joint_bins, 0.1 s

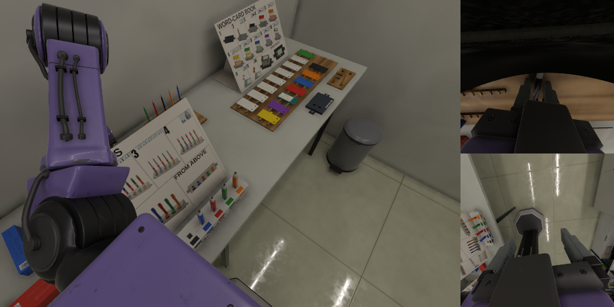R joints 170 40 42 113 -2 -107 80, 380 -188 416, 0 0 -100, 0 -100 0, 94. L joints 127 40 -54 94 57 -41 -18, 225 660 21, 0 0 -100, 95 -30 0, 28. Torso joints 767. Base. Head 36 54. Camera 109 43 674, 48 35 -81, 59 -81 0

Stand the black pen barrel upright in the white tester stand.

128 128 128 128 128 128 128 255 128 128 128 128 128 128 128 0 128 128 128 128 128 128
